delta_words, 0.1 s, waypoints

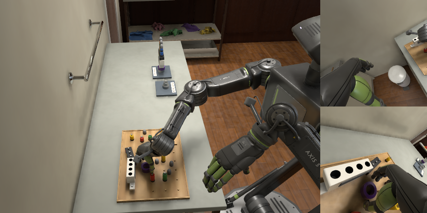R -68 913 789, 1 100 1, -58 0 81, 61, tips 15 8 124, 23 85 126, 6 85 125, -10 40 66, -21 39 60. L 173 614 488, 0 100 0, 96 0 28, 96, tips 15 12 123, 21 -106 124, 4 -106 125, -13 -107 122, -28 -104 102. Base. Camera 949, -1 61 79, 100 1 0

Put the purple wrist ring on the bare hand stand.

R down 6 tipnear 1 tipleft 1 open 1t501500500r500500499l500500499 L right 0 tipaway 0 B500500500
